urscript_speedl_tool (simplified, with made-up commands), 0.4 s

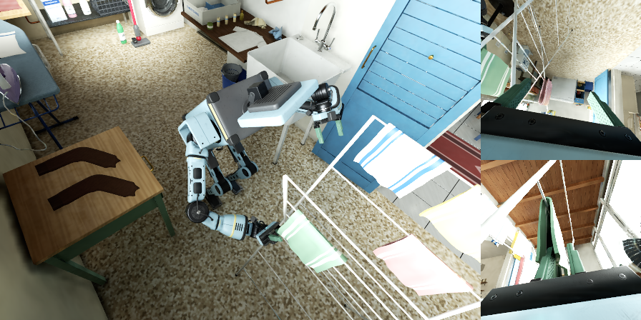R 262 929 308, 33 -86 -39, -77 -1 -63, 25. L 497 774 723, 35 64 -68, 88 1 47, 110. Base. Camera 1806, 8 81 59, 100 -10 0

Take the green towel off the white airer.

right: speedl(in_tool([-0.011, -0.001, 0.014, 0.00, 0.00, 0.00]), a=5)
right: rq_move(208)
left: speedl(in_tool([0.000, 0.000, 0.000, 0.00, 0.00, 0.00]), a=5)
left: rq_move(0)
set_base([0.000, 0.000, 0.000])
